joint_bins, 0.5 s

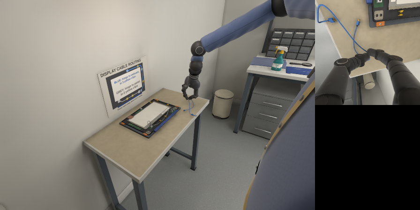R joints 95 62 -123 102 -56 -18 130, 733 -543 892, 22 -14 -97, 97 -3 22, 17, tips 0 -5 175, 15 8 176, -15 61 178. Torso joints 845. Base. Camera 164 330 1468, 61 -59 -52, -72 -70 -5

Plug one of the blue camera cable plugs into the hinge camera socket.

118 118 129 117 134 125 128 25 128 128 128 128 128 128 128 128 128 128 128 128 128
